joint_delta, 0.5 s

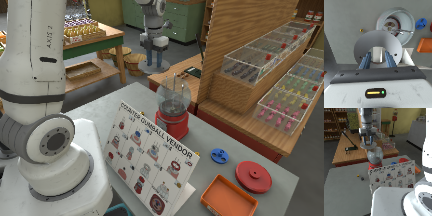R joints -36 19 105 0 56 8, 460 291 395, 0 0 -100, 47 -89 0, 40. Torso joints 599. Base. Camera 191 -361 722, 34 70 -63, 91 -42 2

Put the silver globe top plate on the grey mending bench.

R390512598499393504510 B500500500
